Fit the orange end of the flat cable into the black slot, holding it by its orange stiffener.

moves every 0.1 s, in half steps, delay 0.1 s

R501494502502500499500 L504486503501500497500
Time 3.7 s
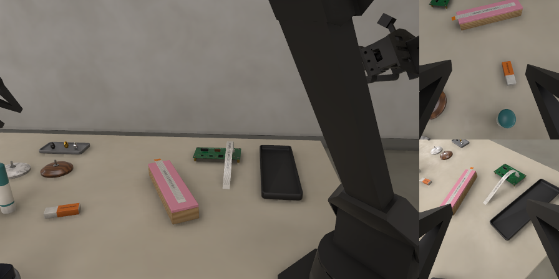C522 R547533383436553556568505573066 L408547397580560509505507400066

hold
R500498504505494493500
R500506504508486485500 L504486503
R500516509513474473500
R500524513517462459500
R500532518523448449500
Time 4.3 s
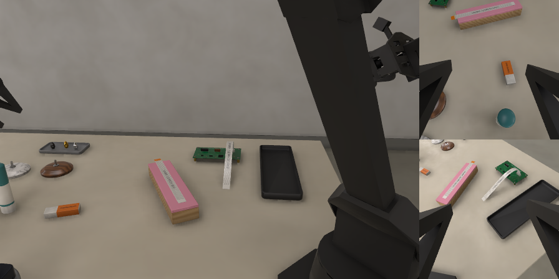C522 R546535383436556552561496579066 L408547397579560508505507400066

R501540522528432438500
R502548526533416430500
R502552533540400422500
R501556540545384419500
R499558548552368415500
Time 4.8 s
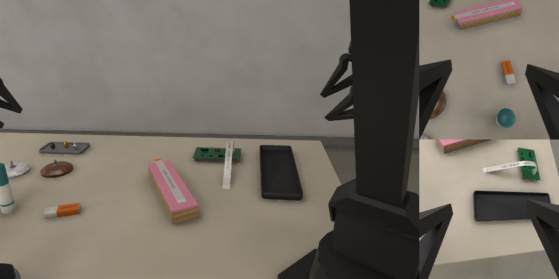C522 R546545387442575532500460592066 L408547397579560508505507400066

R495558559556350414500
R487554570559334414500
R477548585559320414500
R460540596560310416500
R441532606559302419500
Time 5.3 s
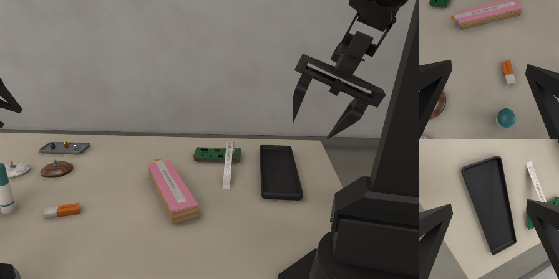C522 R543557397465593514410462522066 L408547397579560508505507400066

R419522611558296422500
R395514613556292423500
R371506607553294424500
R348500597552300427500
R330494581550308428500
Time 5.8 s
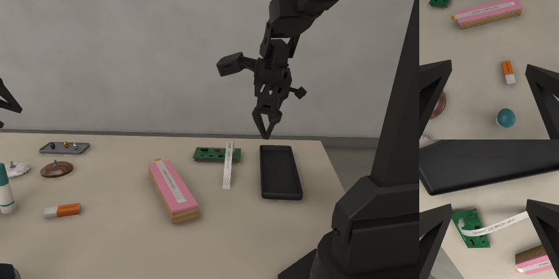C522 R523565419495596526490526404066 L408547397579560508505507400066

R318488563550320433500
R315486544549332438500
R319484526547348443500
R331482511543366450500
R347482498541388458500
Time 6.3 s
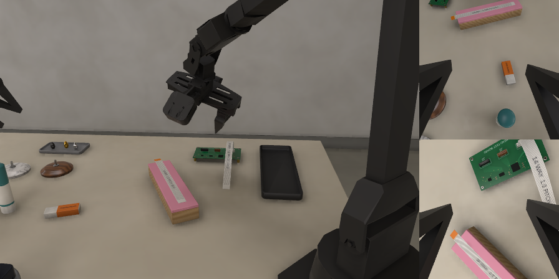C522 R488565427490587549594524476066 L408547397579560508505507400066

R368482491534408466500
R397482489528430476500
R426482494521452484500
R454482499514472492500
hold
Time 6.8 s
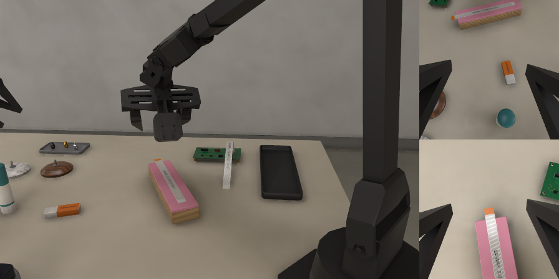C522 R467565424479580556594502534066 L408547397579560508505507400066

hold
hold
R492486506505498504460
R493496508
R495512507504496503500
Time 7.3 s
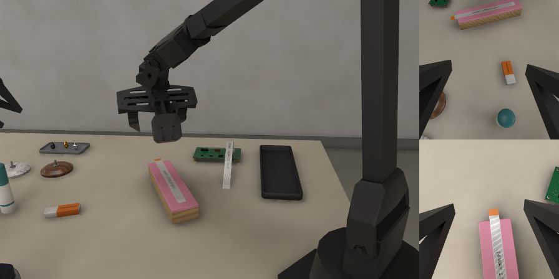C522 R465565424478580556593500537057 L408547397579560508505507400066

R499530507503496501500
R504544507503496501500
R506548508501496502500
R505548509501494502500
R505544509
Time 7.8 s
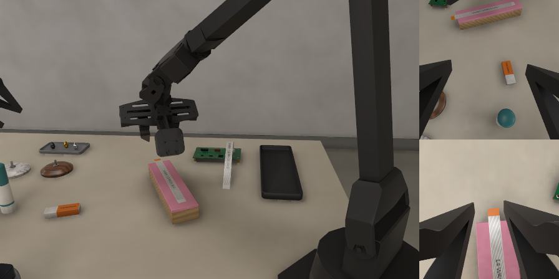C522 R465573425476579556592500539026 L408547397579560508505507400066

R504540507503496501500
R503534505503496501500
R502526504
R500514504501496502500
R500504504
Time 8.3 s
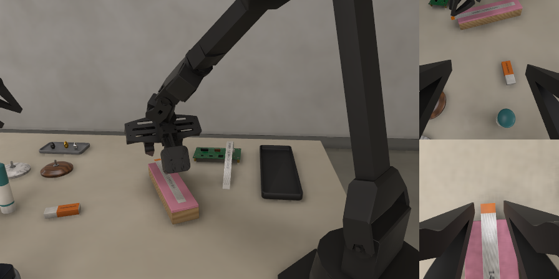C522 R466581425475579555591500542026 L408547397579560508505507400066

hold
hold
R499496503
R494502501
R489508501
R488508499
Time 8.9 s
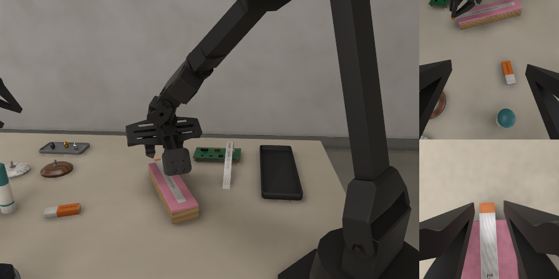C522 R466582426474580555591500542026 L408547397579560508505507400066

hold
hold
R492492502
hold
R493490504
R494484506502498504500
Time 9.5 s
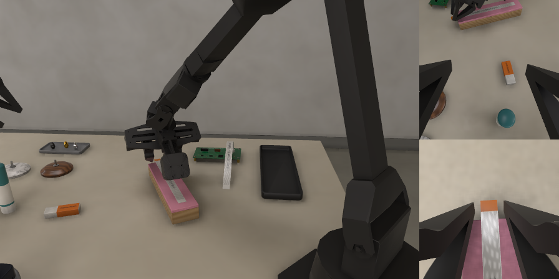C522 R465585425474580555591500542026 L408547397579560508505507400066

R495480507503498505500
R496478509
hold
R496478509503500505500
hold
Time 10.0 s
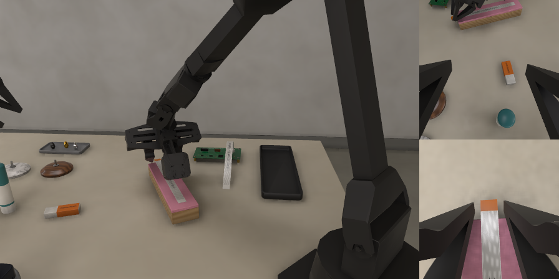C522 R465585425474580554590501543026 L408547397579560508505507400066

R495478507503500505497
R493476508505500504496
R492476506505500504497
hold
R491478505505500504497
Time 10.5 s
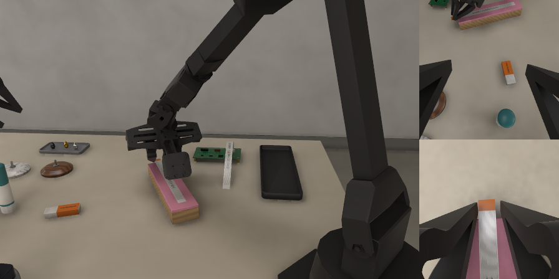C522 R466585425474580553590501543020 L408547397579560508505507400066

hold
R491478505505500504497
hold
R491478505505498504497
R491476505504500503500
R494464510496504502500
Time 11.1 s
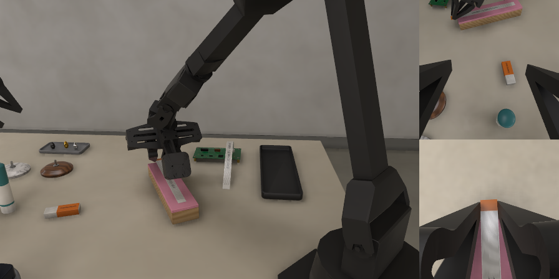C522 R466585426474580554591501542015 L408547397579560508505507400066

R496450514489510501500
R502438521480518501500
R511434528471524502500
R522436533469526501500
R529448534467526502500
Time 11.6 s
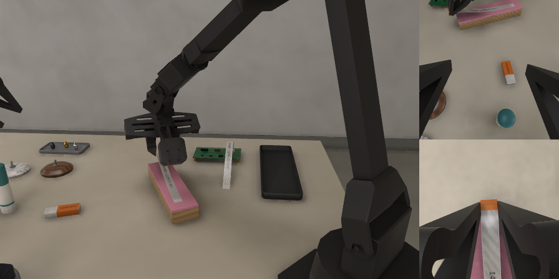C522 R466580427480586546593502537015 L408547397579560508505507400066

R540464533466526500500
R546474532465526498500
R550480535467524497500
R554484537466524495500
R553488540466524495500
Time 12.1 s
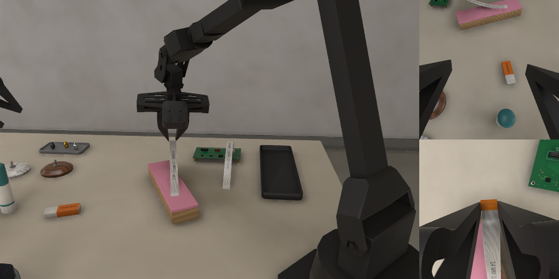C522 R475575433489596526598507519015 L408547397579560508505507400066

R551490541466524495500
R548494543467524497500
R544500540467524497500
R539504536470522498500
R535506531471520497500
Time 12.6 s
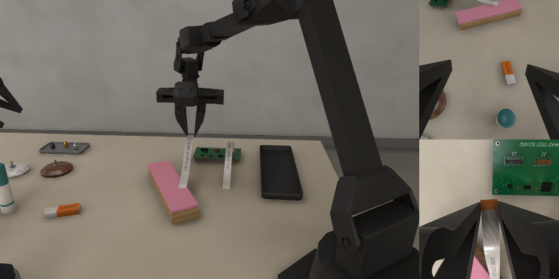C522 R486576440496600502600504501015 L408547397579560508505507400066

R526508527477518499500
R517510523481514499500
R507504517488510499500
hold
hold
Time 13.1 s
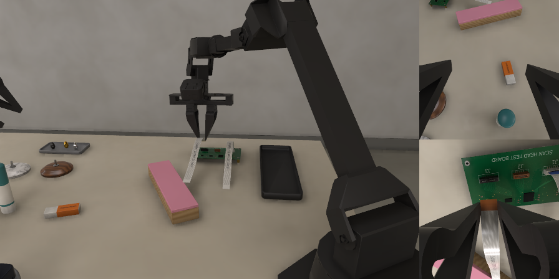C522 R491581444498599484599500488014 L408547397579560508505507400066

hold
hold
hold
hold
hold
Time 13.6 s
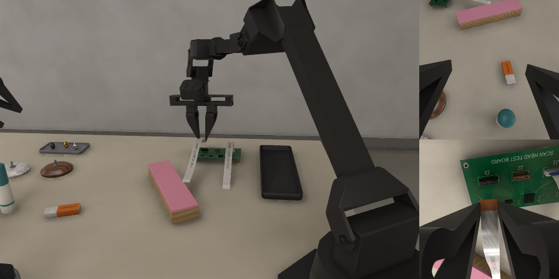C522 R491581444498599483599500488014 L408547397579560508505507400066

hold
hold
hold
R499490507505498504500
R500498509509492509500
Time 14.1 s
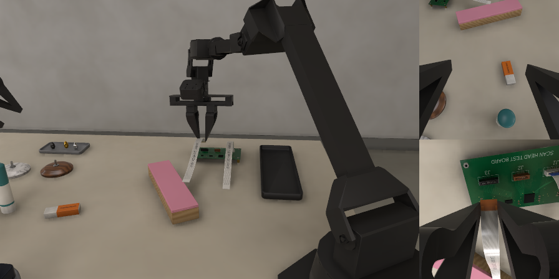C522 R491581444498599483599500488014 L408547397579560508505507400066

R501502511513488511500
R504496512515490510500
hold
R499466512
hold
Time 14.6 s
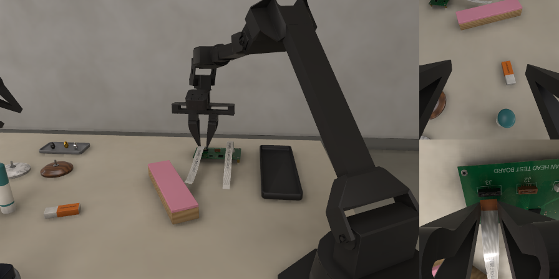C522 R492587445495599485600504494014 L408547397579560508505507400066

hold
hold
R498462508
hold
hold
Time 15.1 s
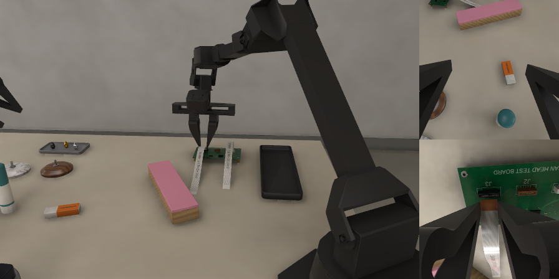C522 R492587445495599486600504494014 L408547397579560508505507400066

hold
hold
hold
hold
hold
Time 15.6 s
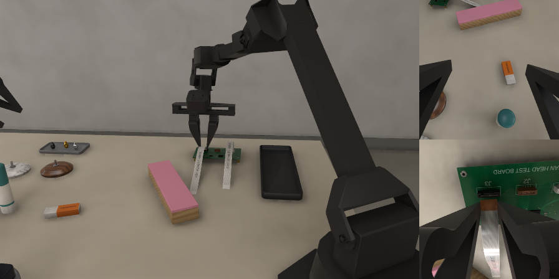C522 R492587445495599486600504494014 L408547397579560508505507400066

hold
hold
hold
hold
R498460513
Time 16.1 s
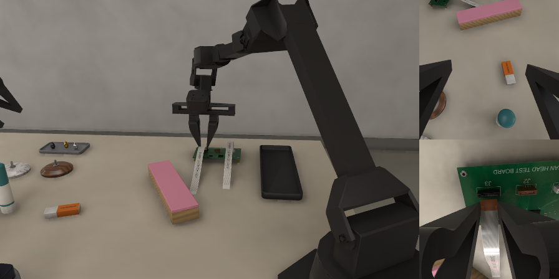C522 R492587445495599486600504494014 L408547397579560508505507400066

R498458522514500506500
R500456530517500507500
R499456532
R500454525514502506500
R501456522514502506496
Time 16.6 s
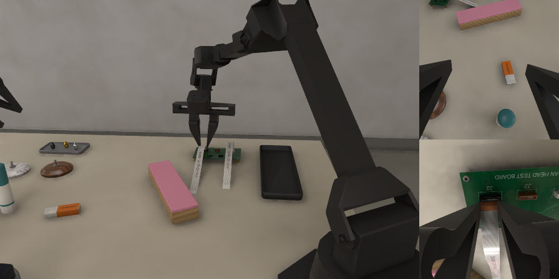C522 R492587446494599488600505494015 L408547397579560508505507400066

R500458518512502505508
hold
hold
hold
hold
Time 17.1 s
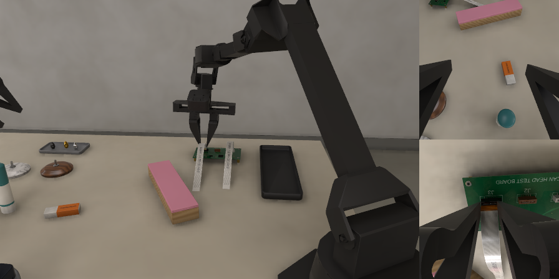C522 R492586447493599489600506494015 L408547397579560508505507400066

hold
hold
hold
hold
hold
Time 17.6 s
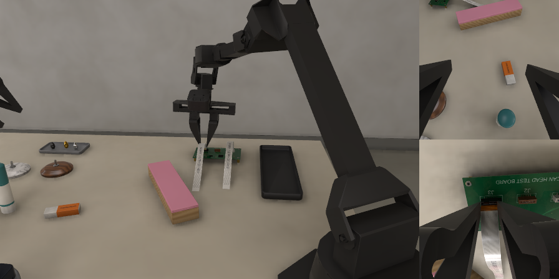C522 R492586447493599489600506494015 L408547397579560508505507400066

hold
hold
R498454508510500502490
R497452504509500500500
R497458504507500496500
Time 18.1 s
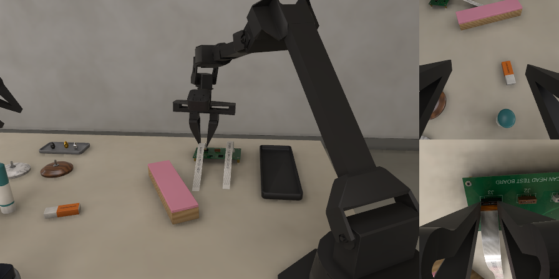C522 R492586447493599489600506494015 L408547397579560508505507400066

R498466505504500495500
R497470511
R498474517504500498500
hold
hold
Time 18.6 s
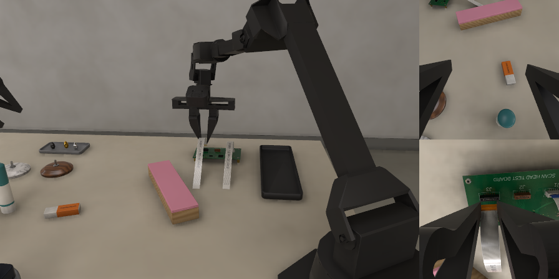C522 R492584447497599490600503494014 L408547397579560508505507400066

R499486507
hold
hold
hold
hold
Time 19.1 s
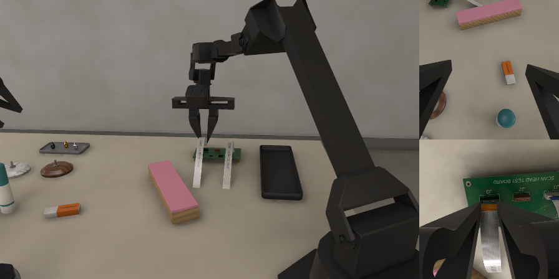C522 R492584448497599489600502494014 L408547397579560508505507400066

hold
R499488507
R499498503500500500500
R500510500497500499500
R499512498
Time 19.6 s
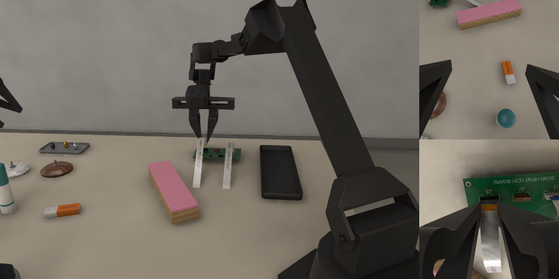C522 R492584448497599489600502494014 L408547397579560508505507400066

R498504501
hold
hold
hold
hold
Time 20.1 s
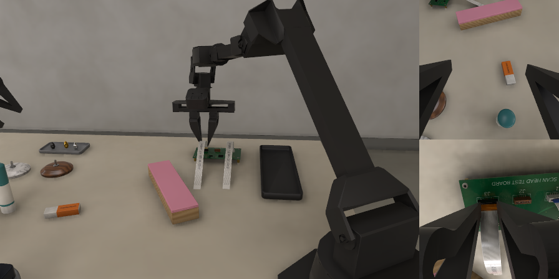C522 R493586448498599488600501494014 L408547397579560508505507400066

R496494502
R497474506505500502500
R494454510509500504500
R495446512512500505500
hold
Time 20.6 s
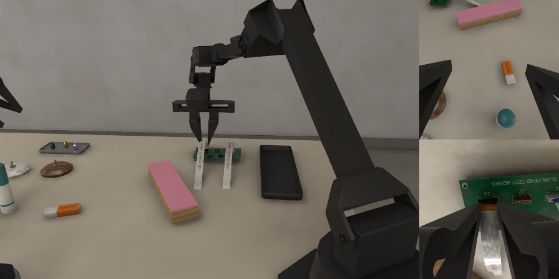C522 R493586448498599488600501494014 L408547397579560508505507400066

hold
hold
R496456509
hold
hold
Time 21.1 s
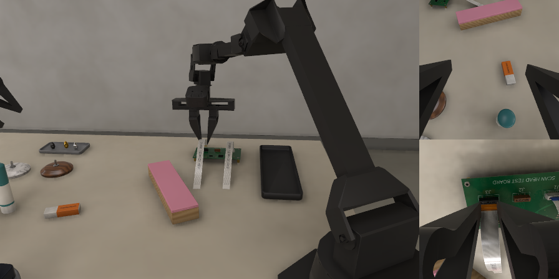C522 R492585448497599489600502494014 L408547397579560508505507400066

hold
hold
hold
hold
hold
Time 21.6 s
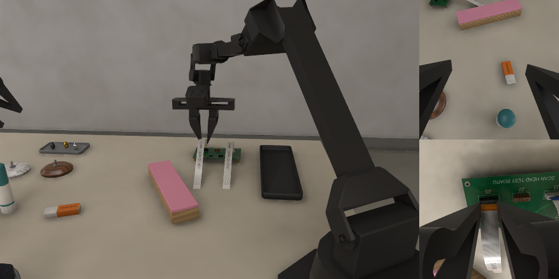C522 R492584448497599489600502494014 L408547397579560508505507400066

R496460509
R495464507506500503500
R494470506
R492472506505500504500
hold
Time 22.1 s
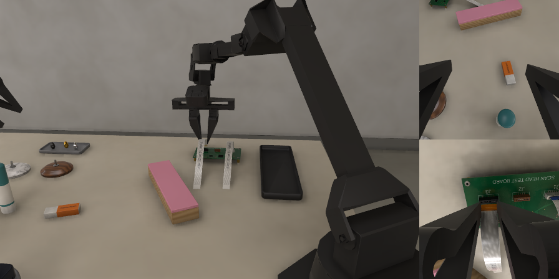C522 R492584448497599489600502494014 L408547397579560508505507400066

hold
hold
hold
R498474508
R498472510508500502500
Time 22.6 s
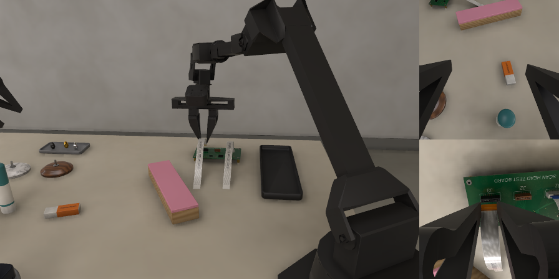C522 R492584448497599488600503494014 L408547397579560508505507400066

hold
hold
R498476510
R499484507504500500500
R501492506
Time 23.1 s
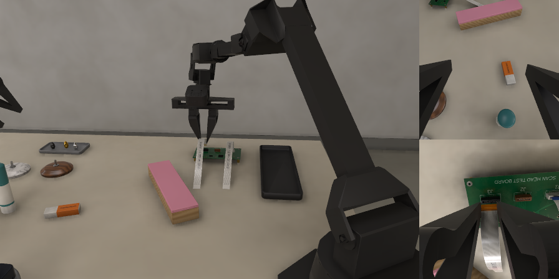C522 R492584448497599489600503494014 L408547397579560508505507400066

R501492506503500501500
R498492505
hold
R498490505
hold
